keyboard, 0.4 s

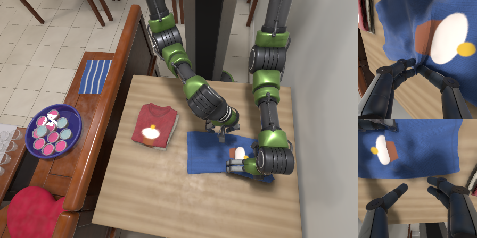R 102 696 236, 0 100 0, -99 0 13, 40, tips 0 -29 146, 12 28 147, -12 28 147. L 141 763 98, -60 79 7, 79 61 -9, 0, tips 0 7 141, 12 -11 146, -12 -9 145. Camera 1559, -8 92 38, 100 9 0

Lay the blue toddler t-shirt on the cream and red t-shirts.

R> d28 f14 s4 x1 L> d1
